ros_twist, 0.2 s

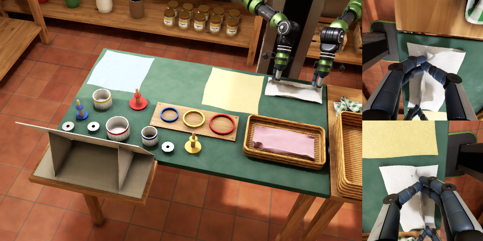R 336 -51 30, 0 0 -100, -100 0 0, 0, tips 0 -7 143, 12 1 145, -12 1 146. L 339 129 29, 1 0 -100, 100 0 1, 0, tips 0 5 142, 12 -2 145, -12 -4 143. Base. Camera 1642 -218 1187, -63 -13 -76, -22 97 1

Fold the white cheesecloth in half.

right_twist: {linear: {x: -0.025, y: 0.001, z: -0.007}, angular: {x: 0.00, y: 0.00, z: 0.00}}
right_gripper: {position: 0.000}
right_thumb: {thumb_x: 0.000, thumb_y: 0.000, thumb_z: 0.000}
right_index: {index_x: 0.000, index_y: 0.000, index_z: 0.000}
right_middle: {middle_x: 0.000, middle_y: 0.000, middle_z: 0.000}
left_twist: {linear: {x: -0.014, y: -0.002, z: -0.004}, angular: {x: 0.00, y: 0.00, z: 0.00}}
left_gripper: {position: 0.000}
left_thumb: {thumb_x: 0.000, thumb_y: 0.000, thumb_z: 0.000}
left_index: {index_x: 0.000, index_y: 0.000, index_z: 0.000}
left_middle: {middle_x: 0.000, middle_y: 0.000, middle_z: 0.000}
cmd_vel: {linear: {x: 0.000, y: 0.000}, angular: {z: 0.00}}
